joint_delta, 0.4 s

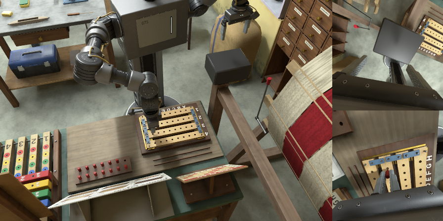R joints 106 26 -115 100 -69 11 84, 534 -209 90, 0 0 -100, -98 19 0, 12. L joints 156 32 -123 115 -76 51 162, 409 264 395, 0 0 -100, -2 -100 0, 110. Torso joints 682. Base. Camera 1230 -436 1129, -58 25 -78, 42 91 -2

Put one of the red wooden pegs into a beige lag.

R487501497498507487498495 B500500500
